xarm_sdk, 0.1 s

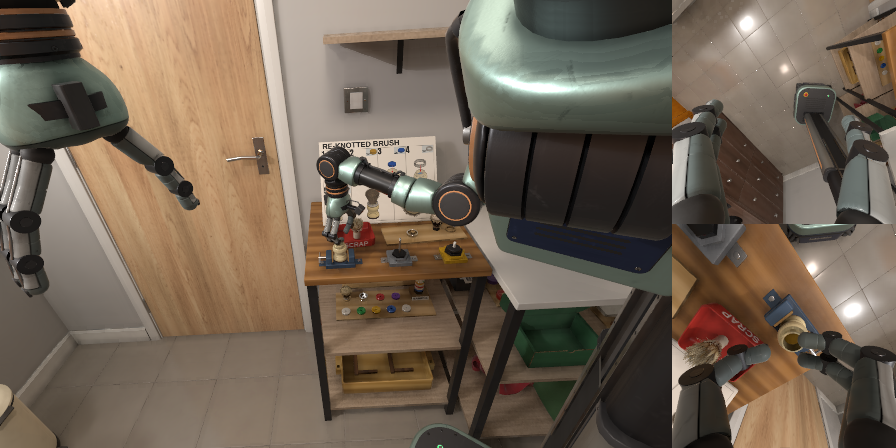R 540 -197 94, -2 -6 -100, 2 100 -6, 26, tips 0 -22 129, 12 21 131, -12 21 130. L 411 363 477, 0 0 -100, 0 -100 0, 126, tips 0 75 145, 12 -74 147, -12 -74 147. Base. Camera 84 460 636, 50 -69 -53, -83 -56 -5
right.set_servo_cartesian([540.4, -196.5, 93.9, -176.4, -0.9, 179.0])
right.set_gripper_position(176)
right.move_thumb(0.0, -22.0, 129.4)
right.move_index(11.5, 21.4, 130.7)
right.move_middle(-11.5, 21.1, 130.3)
left.set_servo_cartesian([411.4, 362.9, 477.5, 179.9, 0.1, 0.0])
left.set_gripper_position(850)
left.move_thumb(0.0, 75.1, 145.5)
left.move_index(11.5, -74.1, 146.5)
left.move_middle(-11.5, -74.1, 146.5)
base.move(0.0, 0.0, 0.0)

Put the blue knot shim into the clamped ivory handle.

right.set_servo_cartesian([520.6, -228.5, 100.2, -178.4, -0.6, 170.5])
right.set_gripper_position(175)
right.move_thumb(0.0, -21.8, 129.4)
right.move_index(11.5, 21.1, 130.6)
right.move_middle(-11.5, 20.9, 130.2)
left.set_servo_cartesian([411.3, 362.5, 477.6, 179.9, 0.0, 0.0])
